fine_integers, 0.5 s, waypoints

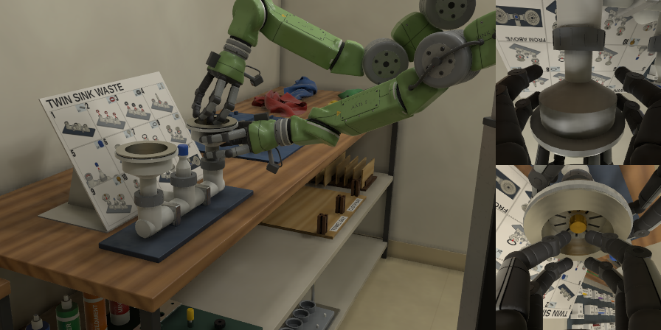R 524 -338 204, 46 7 -88, -16 99 0, 15, tips 19 -15 146, 18 15 147, -18 15 146, -18 -15 147. L 505 -334 145, 80 -56 -21, 58 82 0, 82, tips 18 49 147, 18 -49 147, -18 -52 146, -18 52 147. Base. Camera 836 884 492, -30 -90 -31, -95 32 0
52389,-33776,20371,-2067,26482,508,1475,1889,-1527,14613,1842,1548,14650,-1842,1497,14647,-1842,-1500,14650,50482,-33431,14482,5479,17147,-4390,8230,1842,4933,14665,1842,-4896,14684,-1842,-5164,14631,-1842,5168,14676,0,0,0

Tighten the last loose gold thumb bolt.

52293,-33231,20103,-8162,25402,1944,1366,1899,-1510,14614,1842,1471,14657,-1842,1476,14650,-1842,-1480,14654,50499,-33457,14475,5474,17143,-4387,8266,1842,4940,14662,1842,-4883,14610,-1842,-950,13971,-1842,965,13935,5,4,-1
